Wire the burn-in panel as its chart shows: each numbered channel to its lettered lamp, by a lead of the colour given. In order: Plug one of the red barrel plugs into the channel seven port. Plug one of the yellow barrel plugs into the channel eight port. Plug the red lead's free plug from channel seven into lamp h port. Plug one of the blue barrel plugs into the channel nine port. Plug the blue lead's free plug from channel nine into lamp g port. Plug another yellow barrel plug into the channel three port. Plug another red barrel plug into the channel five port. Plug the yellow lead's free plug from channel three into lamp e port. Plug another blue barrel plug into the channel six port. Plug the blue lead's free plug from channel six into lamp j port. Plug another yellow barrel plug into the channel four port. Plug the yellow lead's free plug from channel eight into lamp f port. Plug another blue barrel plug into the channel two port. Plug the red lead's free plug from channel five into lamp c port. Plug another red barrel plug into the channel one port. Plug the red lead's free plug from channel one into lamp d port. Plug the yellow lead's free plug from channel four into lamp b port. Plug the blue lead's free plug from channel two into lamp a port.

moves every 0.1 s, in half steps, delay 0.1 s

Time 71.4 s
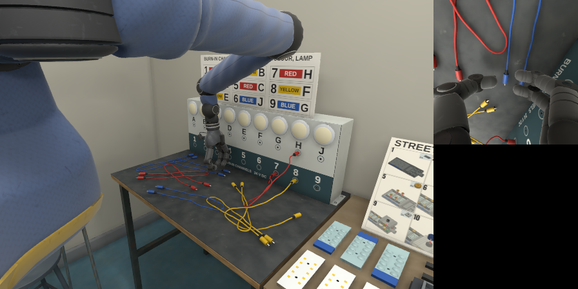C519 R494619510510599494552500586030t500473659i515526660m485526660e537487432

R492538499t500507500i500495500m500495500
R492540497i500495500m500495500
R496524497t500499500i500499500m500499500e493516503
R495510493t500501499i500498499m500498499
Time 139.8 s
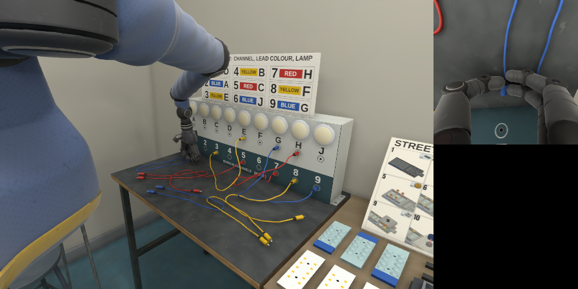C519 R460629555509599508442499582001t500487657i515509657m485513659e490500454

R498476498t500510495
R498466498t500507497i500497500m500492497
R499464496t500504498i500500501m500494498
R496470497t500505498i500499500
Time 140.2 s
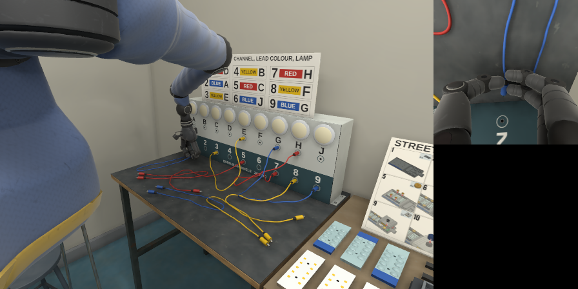C519 R460623554510599508442499581001t500487658i515508658m485513660e492497454

R498482500
hold
R498498498
hold
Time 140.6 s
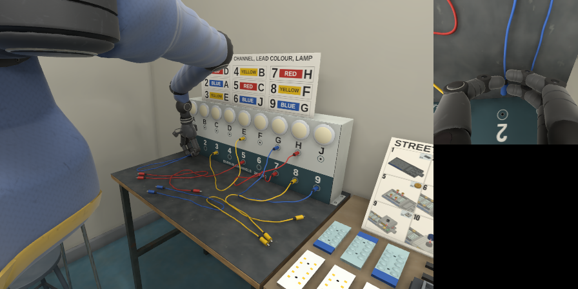C519 R460621555510599508442499581002t500487658i515509659m485513660e492496454

R499490496
R501470486
R503444474500498500500
R508416459500496500500e554442484
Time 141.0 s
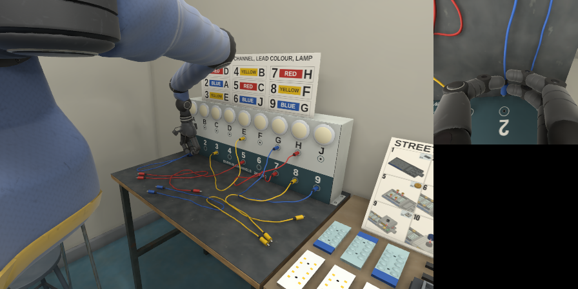C519 R461616552510599508442499581002t500487658i515509659m485513660e497492453

R510396447t500506496i500497498m500492497e563428479
R513388441498496500500t500508496i500496498e564426473
R516390438496494499500t500509495i500495498m500491496
R523396429496494499500t500510494i500494497m500490495
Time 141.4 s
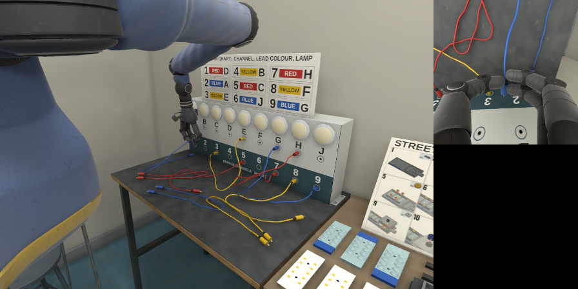C519 R464593540510599509439499579001t500487659i515509659m485513661e513475446

R537406421496494499500t500511493i500493496m500488494e574432453
R553430412498492502500t500512493i500493496e571410446
R566454407496492501500e571404436
R577478402496492499500e578446433
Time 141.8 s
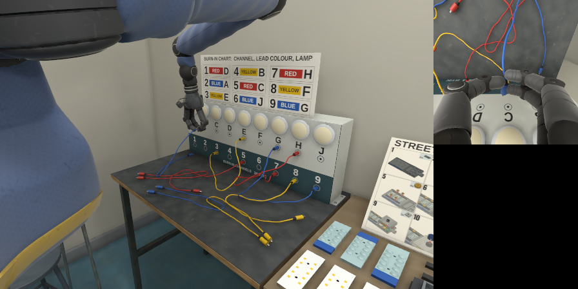C519 R475578522510599510434499575000t500488659i515507658m485512660e530456433

R583498404496492499500m500487494e589484427
R587510404496494501500e590500423
R587514406498494502500e586504420
R584514408498492500500e582510418
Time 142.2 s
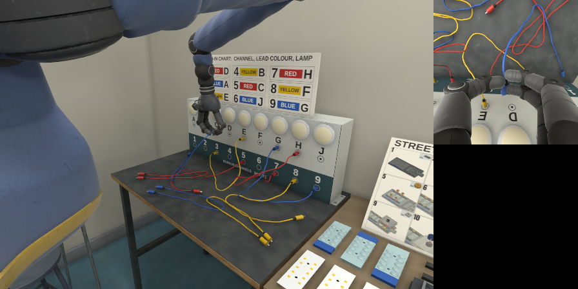C519 R494580502509599509430500572000t500488659i515507658m485512660e550453416

R584518410498492500500t500511493i500495497m500488495e577512417
R583536416498494500500t500507496i500497499m500491497e577540417
R582554432498494500500t500506497i500499500m500493497
R573578469498494500500m500492497
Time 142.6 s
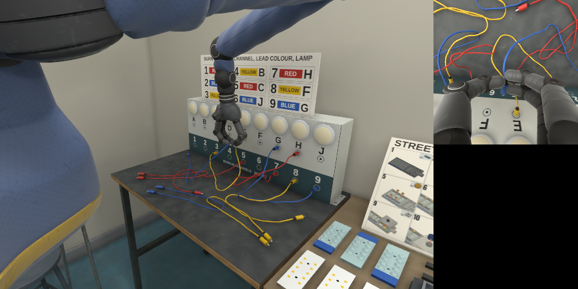C519 R515589484509599509426500567001t500487659i515508659m485512661e566459398

R560594505498494500500
R546604527498496498500t500507496i500497498e497560518
R535598533500496498500t500508495i500496498m500491496e489556526
R530572534t500509494i500495497m500490495e490544521
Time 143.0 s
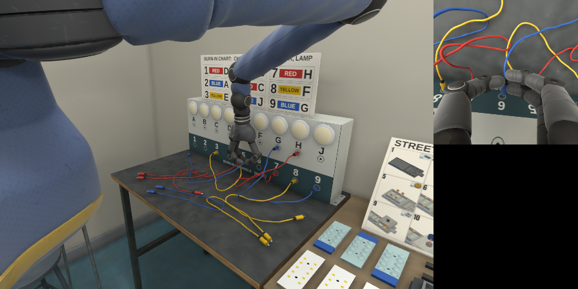C519 R524609489509599508424502565001t500487659i515508659m485512661e566471400

R531544532t500511493i500494496m500489494e494532513
R520520522t500512493i500493496m500488494e494522511
R510506512t500513492i500493496m500487493e494510509
Rt500509494i500496497m500490495
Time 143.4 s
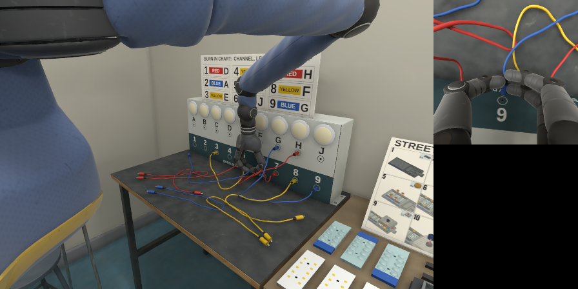C519 R529616494509599509424501565000t500488659i515507659m485512661e565475402

Rt500506496i500498499m500492496
hold
hold
R503498505507502493500
